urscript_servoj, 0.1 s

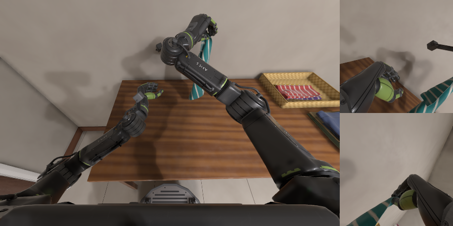R joints 72 6 -59 77 -38 -100 48, 662 -152 1158, 51 -73 -46, 53 -15 83, 0, tips 14 38 125, 20 48 125, 3 47 125, -13 47 122, -28 49 109. L joints 27 29 -49 122 -24 -61 136, 532 55 981, 68 -70 -23, -73 -68 -10, 24, tips 15 -27 124, 21 -66 126, 4 -67 126, -12 -67 122, -27 -69 109. Torso joints 393. Base. Head 0 52. Camera 98 1 1354, 62 0 -79, 0 -100 0
servoj([1.2622, 0.1082, -1.0359, 1.3462, -0.6605, -1.7393, 0.8345]) # right
rq_move(255) # right
set_thumb([0.014, 0.038, 0.125]) # right
set_index([0.020, 0.048, 0.125]) # right
set_middle([0.003, 0.047, 0.125]) # right
set_ring([-0.013, 0.047, 0.122]) # right
set_little([-0.028, 0.049, 0.109]) # right
servoj([0.4747, 0.5146, -0.8610, 2.1323, -0.4180, -1.0575, 2.3754]) # left
rq_move(191) # left
set_thumb([0.015, -0.027, 0.124]) # left
set_index([0.021, -0.066, 0.126]) # left
set_middle([0.004, -0.067, 0.126]) # left
set_ring([-0.012, -0.067, 0.122]) # left
set_little([-0.027, -0.069, 0.109]) # left
set_torso([0.393])
set_base([0.000, 0.000, 0.0000])
set_head([-0.0001, 0.9060])

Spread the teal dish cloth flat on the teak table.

servoj([1.2733, 0.0779, -1.0417, 1.2983, -0.6790, -1.7522, 0.8479]) # right
set_thumb([0.017, 0.059, 0.116]) # right
set_index([0.019, 0.038, 0.120]) # right
set_middle([0.004, 0.043, 0.123]) # right
servoj([0.4667, 0.4570, -0.8755, 2.0870, -0.5010, -1.0401, 2.3880]) # left
rq_move(190) # left
set_index([0.021, -0.067, 0.125]) # left
set_little([-0.028, -0.069, 0.109]) # left
set_base([0.000, 0.000, 0.0001])
set_head([0.0019, 0.9049])
